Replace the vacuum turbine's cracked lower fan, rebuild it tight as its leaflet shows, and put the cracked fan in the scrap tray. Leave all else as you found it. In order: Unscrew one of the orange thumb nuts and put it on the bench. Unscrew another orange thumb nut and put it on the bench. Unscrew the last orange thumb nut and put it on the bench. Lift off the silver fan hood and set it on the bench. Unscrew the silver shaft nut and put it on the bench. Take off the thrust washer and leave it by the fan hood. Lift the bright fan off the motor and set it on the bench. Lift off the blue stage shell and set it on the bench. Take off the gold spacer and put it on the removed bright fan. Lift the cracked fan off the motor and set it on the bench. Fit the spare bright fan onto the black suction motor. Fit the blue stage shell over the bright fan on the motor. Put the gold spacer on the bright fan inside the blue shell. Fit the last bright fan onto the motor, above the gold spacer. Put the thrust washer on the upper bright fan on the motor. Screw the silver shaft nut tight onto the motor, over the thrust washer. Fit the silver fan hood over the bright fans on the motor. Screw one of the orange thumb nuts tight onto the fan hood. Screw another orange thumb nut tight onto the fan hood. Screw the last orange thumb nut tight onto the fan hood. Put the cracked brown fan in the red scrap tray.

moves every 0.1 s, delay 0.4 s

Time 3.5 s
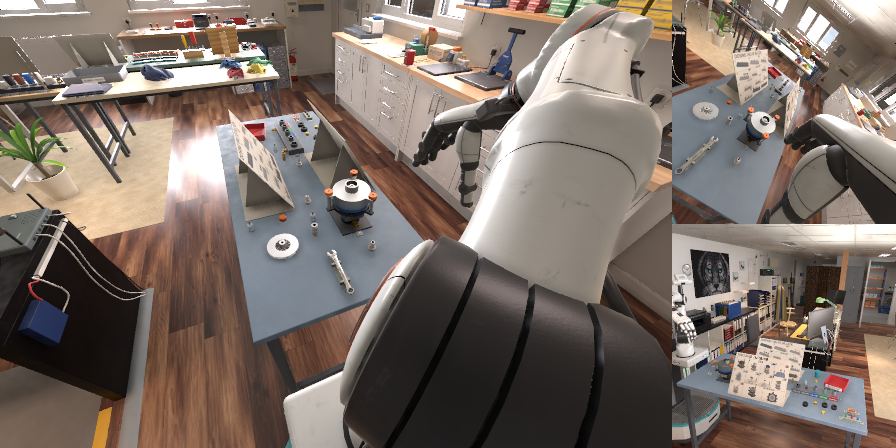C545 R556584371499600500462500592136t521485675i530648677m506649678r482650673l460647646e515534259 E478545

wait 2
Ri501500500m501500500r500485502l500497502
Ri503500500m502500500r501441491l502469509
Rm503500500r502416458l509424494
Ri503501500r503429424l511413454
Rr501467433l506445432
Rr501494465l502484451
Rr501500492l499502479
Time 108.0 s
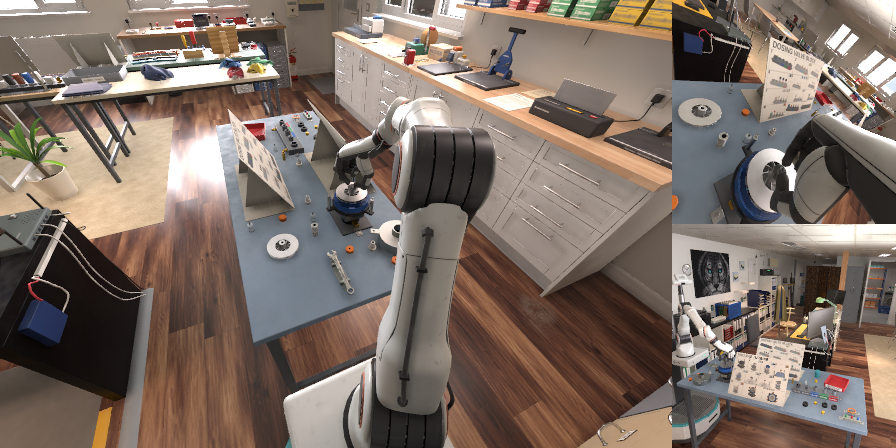C545 R512634429499600499430500572003t525549655i526585657m509562605r486557593l469555585e528541310 E478545

R500498498501522499500
R500498498501521499500
R499498498501520499500
R500498499501520499500
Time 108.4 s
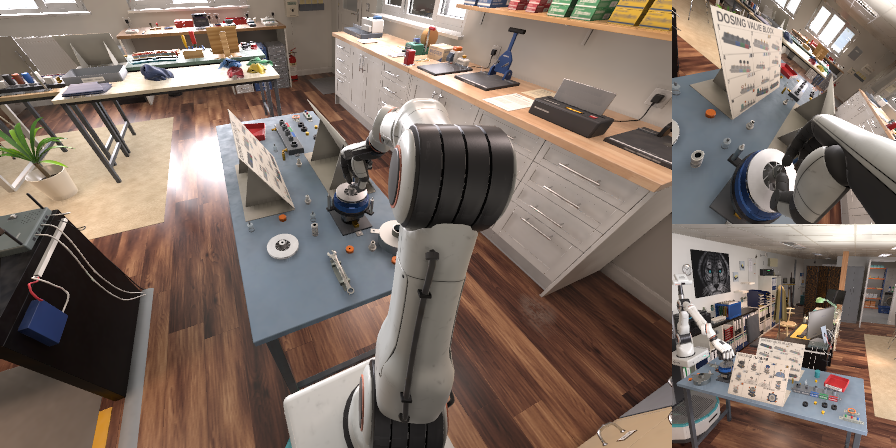C545 R512634429499600499464500593003t525549655i526585657m509562605r486557593l469555585e525538301 E478545

R499499499501520499500
R499499499500521499500
R500498498500522499500
R500498499500523499500
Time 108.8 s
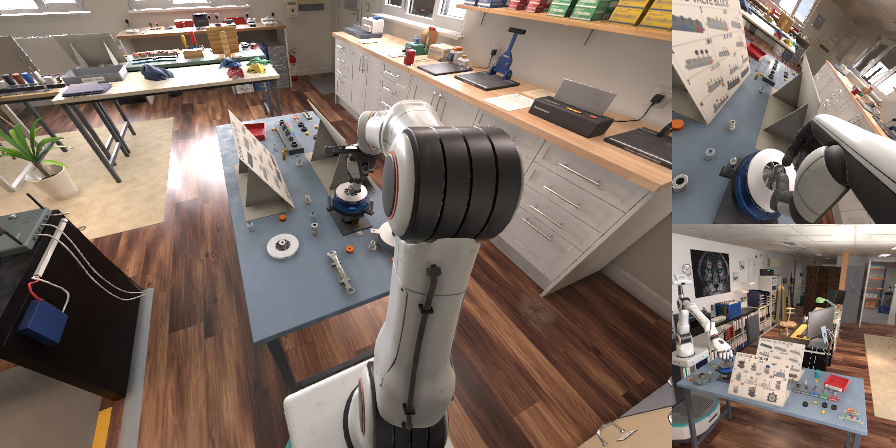C545 R512634428499600500495500600003t525549655i526585657m509562605r486557593l469555585e523536298 E478545

R499498499500524499500
R500499499500527499500
R500499498500535499500
R499499498500543499500
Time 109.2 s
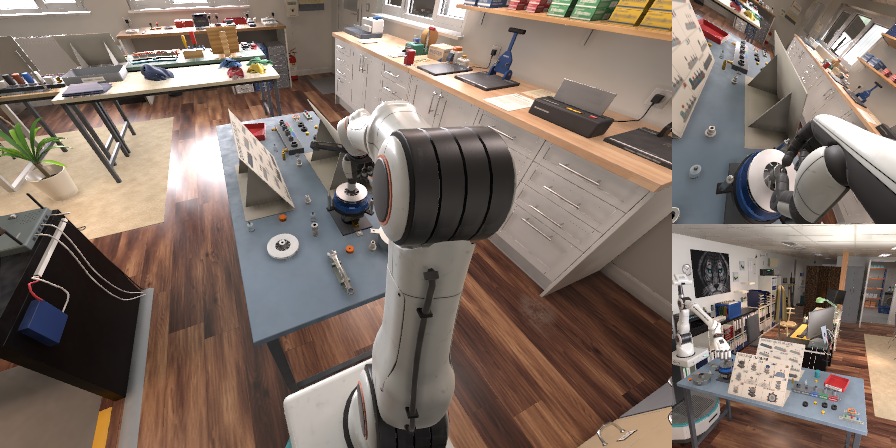C545 R512634428499600500528500596003t525549655i526585657m509562605r486557593l469555585e520536298 E478545

R498500499499544498500
R498500499499544498500
R498500499499543499500
R499500498499543500500
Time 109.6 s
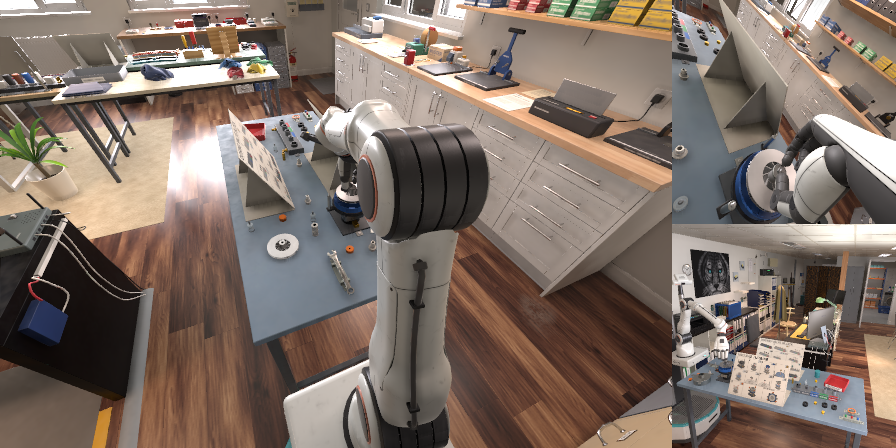C545 R512633427499600500569501572003t525549655i526585657m509562605r486557593l469555585e516539305 E478545

R499501498498541500500
R499501499498537500500
R499501500499532500500
R500501499499528500500
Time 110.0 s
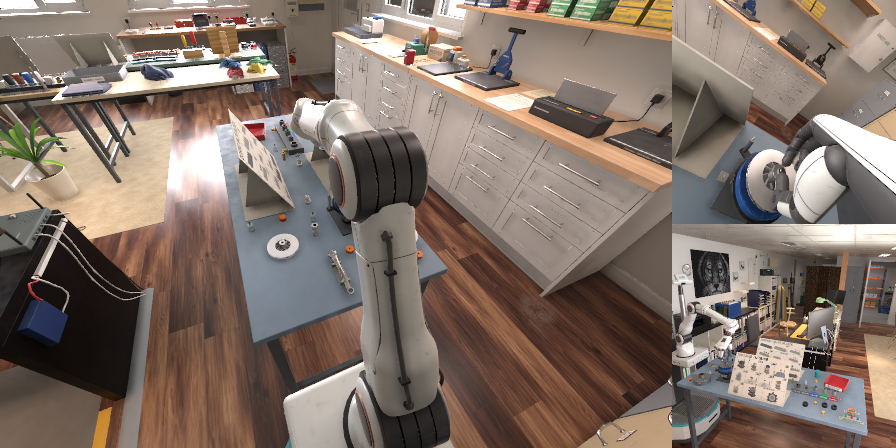C545 R511633427500600501599500514003t525549655i526585657m509562605r486557593l469555585e509550322 E478545

R500501499499527500500
R500502499499520501500
R499502499499510501500
hold
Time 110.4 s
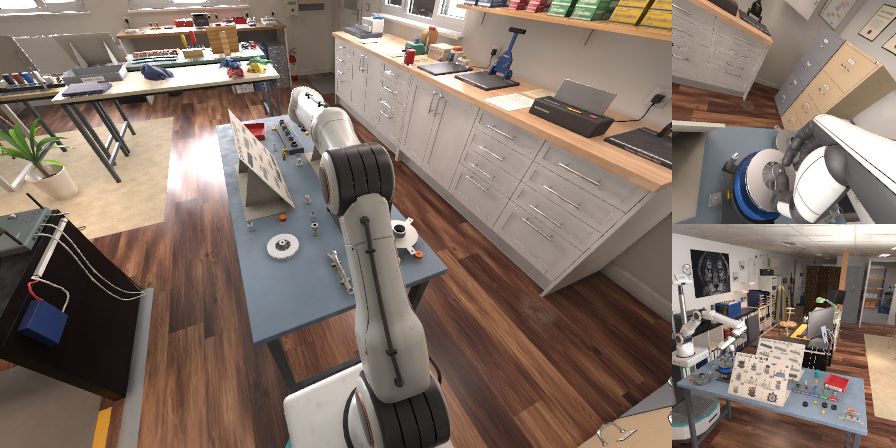C545 R511633427500600501592500461003t525549655i526585657m509562605r486557593l469555585e506564337 E478545

hold
hold
hold
R501499499t500503500i500497500
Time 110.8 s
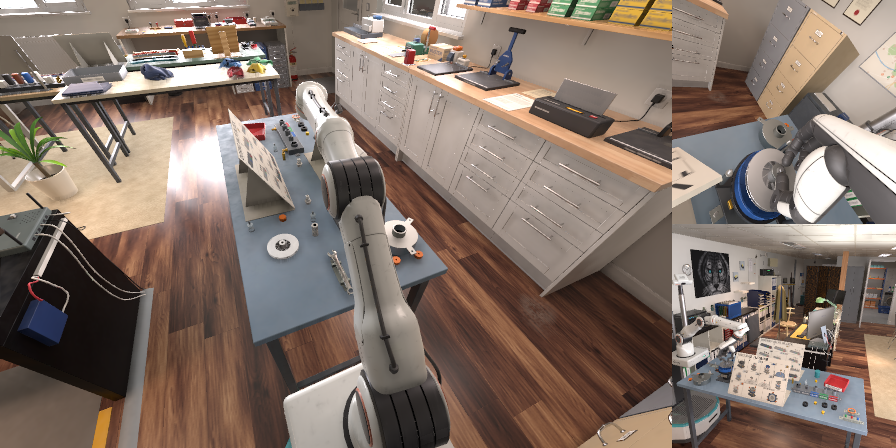C545 R510633427500600500580500440003t525549655i526585657m509562605r486557593l469555585e506571342 E478545

Rt500505500i500495500
hold
Rt500504500i501495500
Rt500503500i501495500
Rt500500499i500499499
Rt500502497i500497497m500500498r500501498l501501498
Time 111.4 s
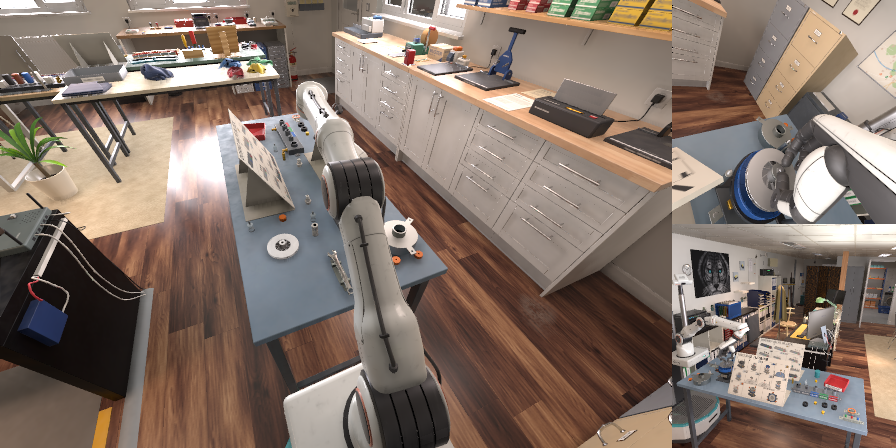C545 R510633427500600500580500441000t525552655i526582657m509562605r486557593l469555585e506571343 E478545

Rm500500496r500501496l501501496
R501499499500498500500t501505498i501495498m500500495r500500496
R501499499500488500500i501494498m500500495r500500496l500500496
R501499499500478500500t501506498m500500495r500500496l500501497
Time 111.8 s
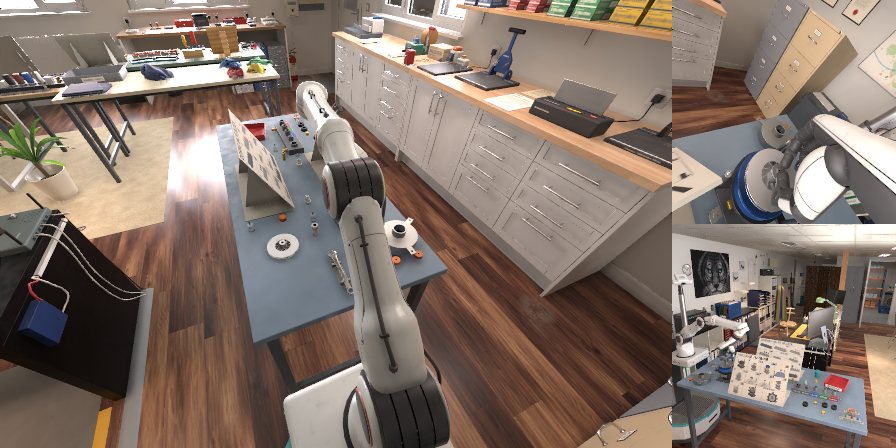C545 R510633427500600500580500441000t525553655i526580657m509562605r486557593l469555585e506571343 E478545

R501499499500474500500t501507498i501493498m500500496r500500496l500501497
R501499499501473500500t501507497i501493497m500500496r499501496l501501497
R501499499501468500500t501508497i501492497m500500496l500501497
R501499500500463500500i502492496m500500496r500501497l500501497
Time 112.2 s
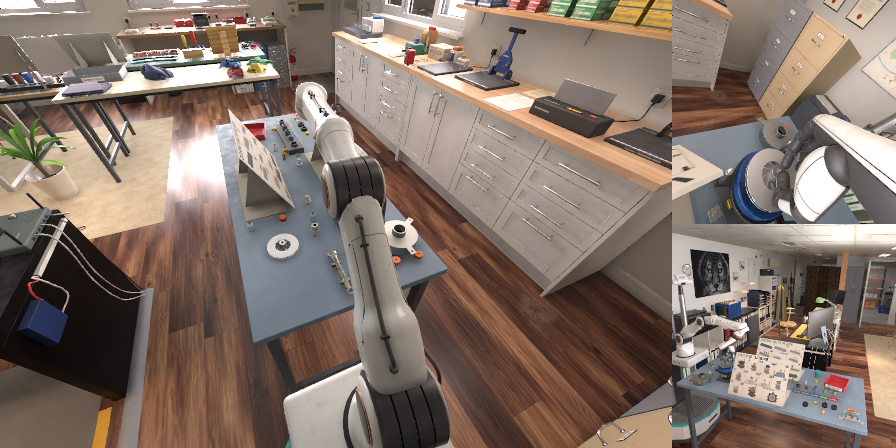C545 R511634427500600499587500451000t524552654i526580657m509562599r486557588l470556580e506565338 E478545

R501499500500459500500t502509496i502491496m500501496r500501497l500501497
R501499500501458500500
R501499501501456500500m500501497r499502498l500501498
R501499501501456500500
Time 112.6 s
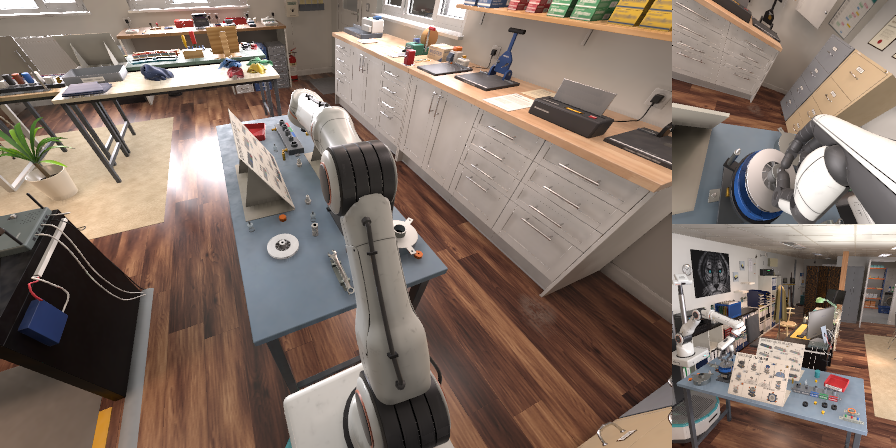C545 R511633427500600499600500495000t524553655i526580657m509562594r486558584l469558576e508551324 E478545

R500499501501456500500
R500499501501459500500m500501499r500502498
R499499501501467501500
R499499501501473501500
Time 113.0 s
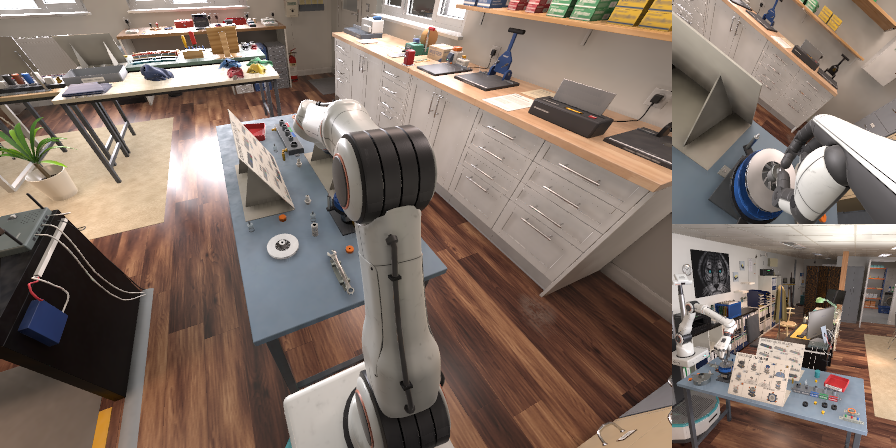C545 R512634427500600499582500557000t524553655i526580657m509563590r486560581l469559573e515540307 E478545

R499500501501476500500
R499500500501477500500
R499500500501478501500
R499500500500479501500
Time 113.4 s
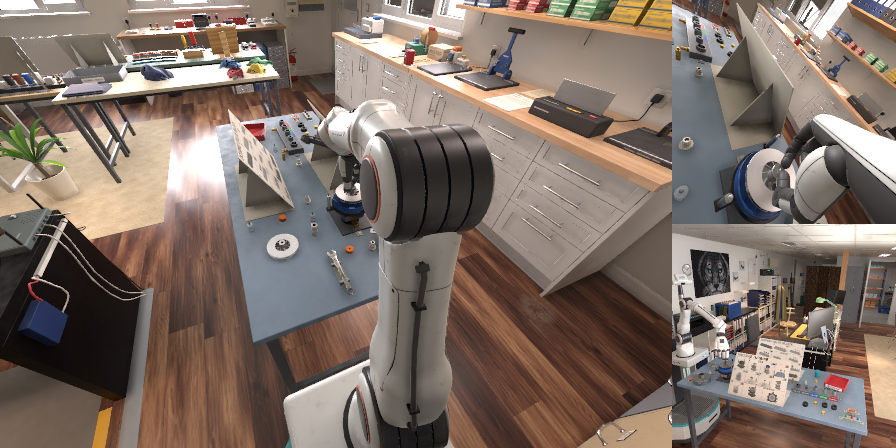C545 R512633428500600499538501593000t524553655i526580657m509564589r486561579l469559573e520537298 E478545

R499500500500480500500
R499500500500480500500
R499500500500479501500
R499500500499479501500
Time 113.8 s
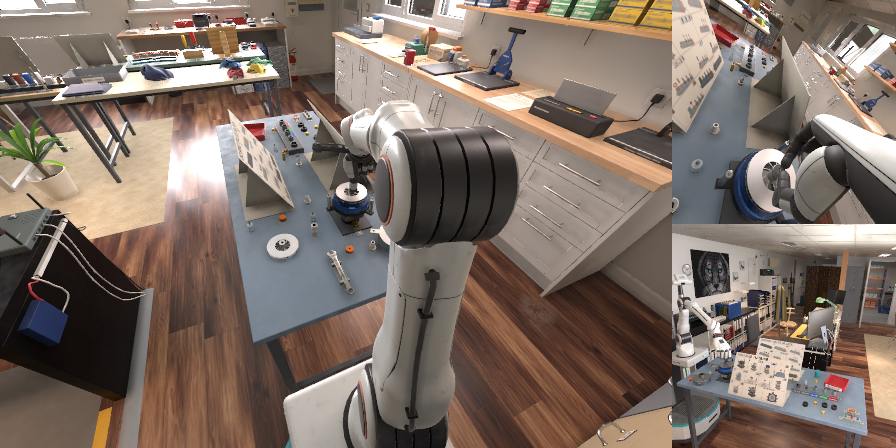C545 R512633428500600500504500600000t523553655i526580657m509564589r486561579l469559573e522536297 E478545

R499500500499477501500
R499500500500475501500
R499500500500475501500
R499501500500475501500
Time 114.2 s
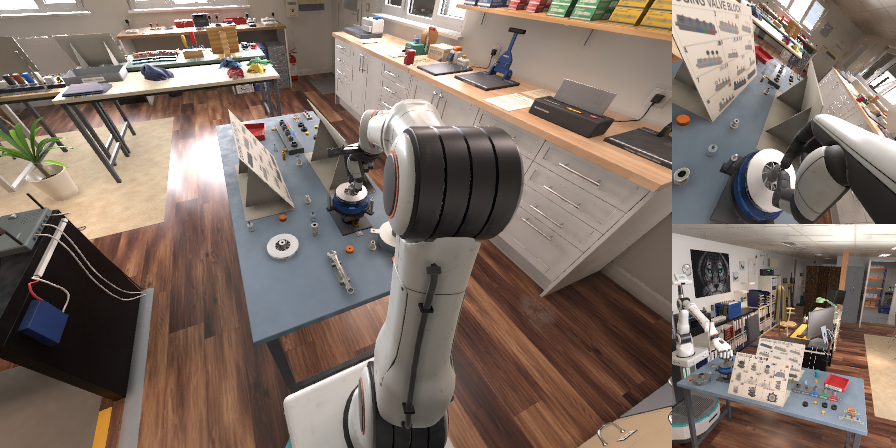C545 R512633429501600500473500596000t524553655i526580657m509564589r486561579l469559573e525537301 E478545

R499501500499470501500
R498501500499464500500
R498501500499460500500
R498501499498459501500
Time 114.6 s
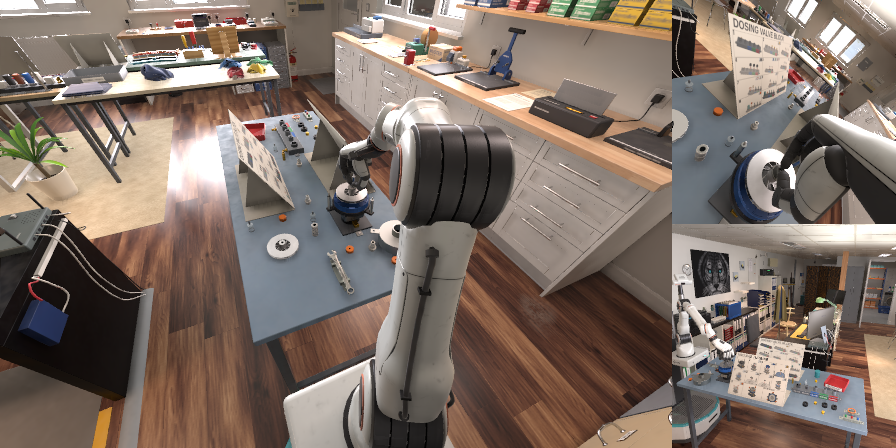C545 R512633429501600501439500579000t524552655i526580657m509564589r486561579l469559573e527540308 E478545

R498501499498459501500
R498502499498461500500
R498502498498463499500
R499502498498465499500t503510496i501492496
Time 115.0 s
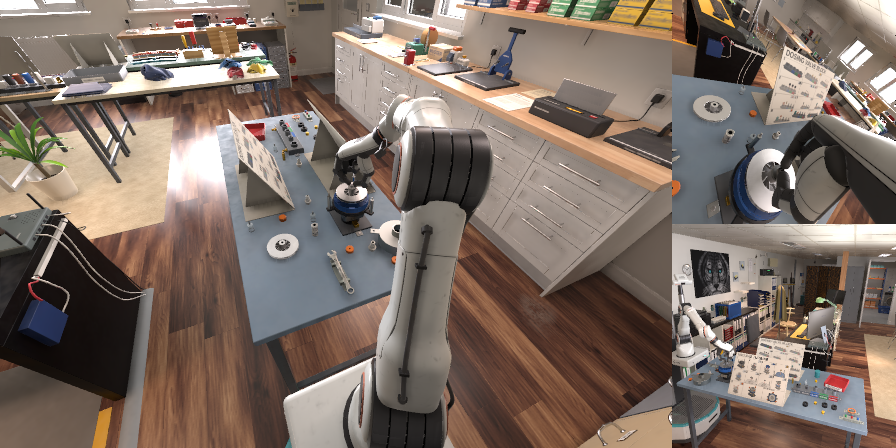C545 R511633430501600502406500535000t524552655i526579657m509564589r486561579l469559573e531550324 E478545

R499502498497473500500
R499502499497487499500
hold
hold
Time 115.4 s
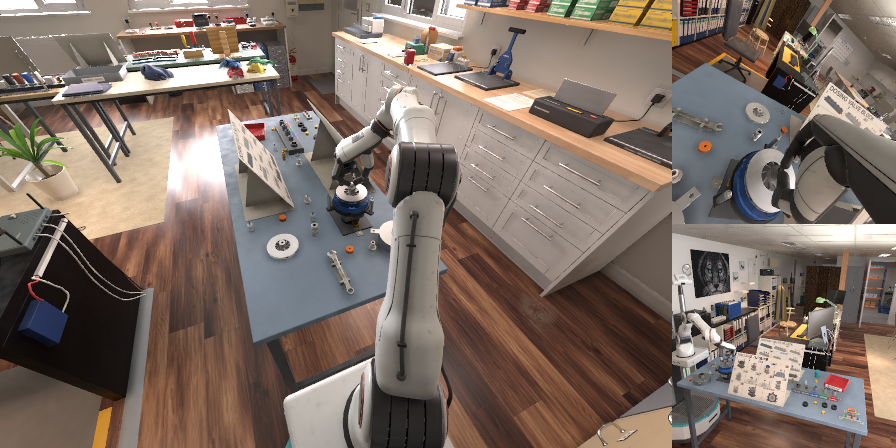C545 R510633429499600502403500477000t524552655i526579657m509564589r486561579l469559573e531565340 E478545

Rt502508496i501494497
Rt501503499i501498499
Rt500499500i500501500
R500501498
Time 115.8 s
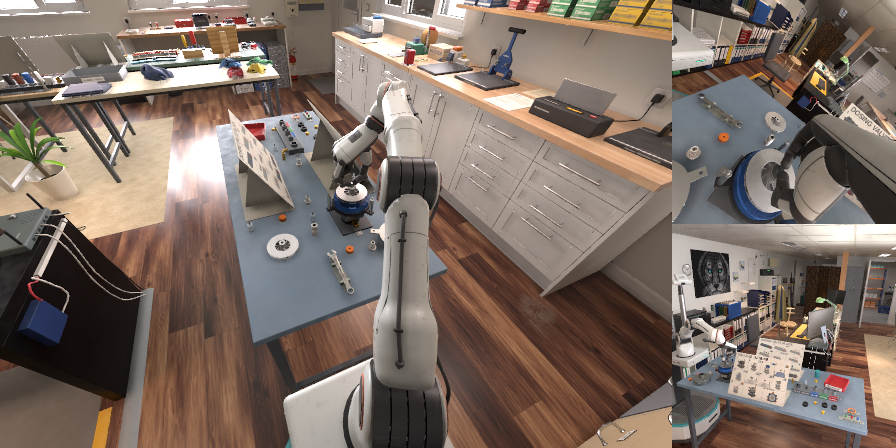C545 R510633430499600501409500459000t525552655i526579657m509564589r486561579l469559573e530571344 E478545

Rt500498500i499503500
R501500498t500497500i499503500
Rt500495500i499504500
Ri500504500m500500501r500500501l500500501
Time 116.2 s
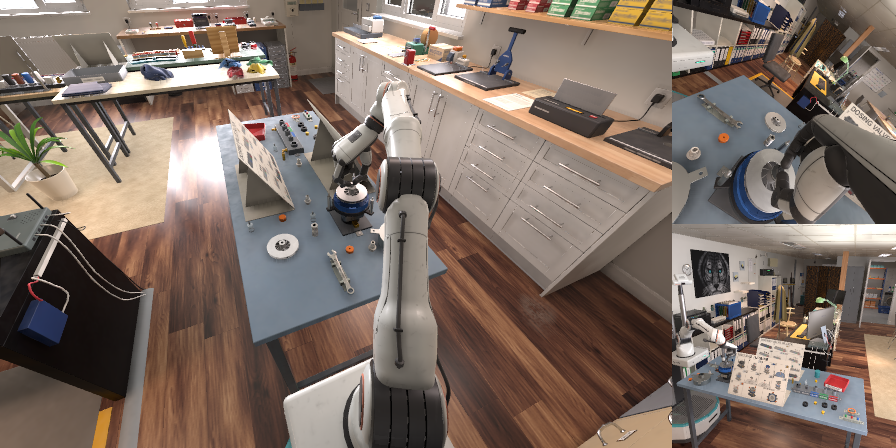C545 R510633429499600500409499460000t525551655i526579657m509564589r486561579l469559573e530571345 E478545

Rt500499500m500499507r500499502l500500504
Rt500501500m500499508r500497508l501497507
Rm500500508r500498505l501498504
Rt500501499m500500508r500498509l501497507
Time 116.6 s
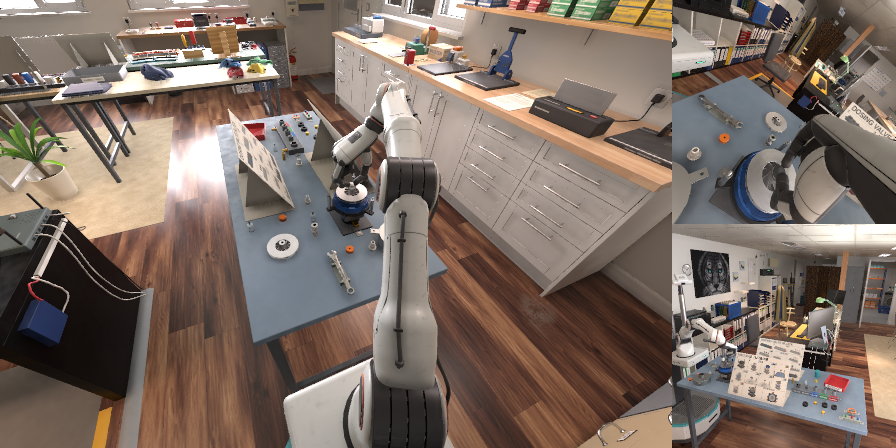C545 R510633429500600500408500460005t525547655i525583657m509564589r486561579l469559573e530571344 E478545

R500499499500501500500m500499507r500499507l501499505
R500499499500512500500m500498506r500499507l501498504
R501500499501526500500m499500503r500500503l501500502
R502499499501532501500m499500502r500499501
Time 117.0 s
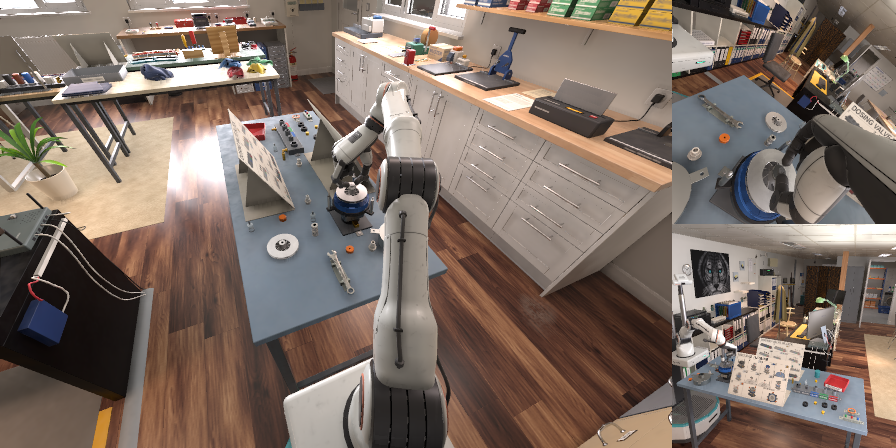C545 R510633429500600500408500460006t525547655i526585657m509563598r486559586l469557578e530571344 E478545

R503498499502536501500
R502498499502539500500m500500501
R502497498503542500500
R502497498503542500500
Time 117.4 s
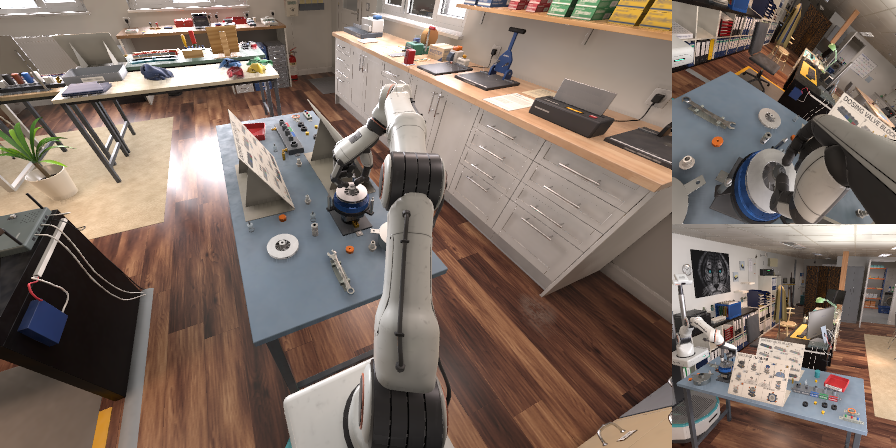C545 R510634429500600499401500484005t525548654i526586657m509562605r486558593l470555584e532561336 E478545

R502497498503541500500
R502497498503538500500
R501497498503532500500
R501498498502527499500
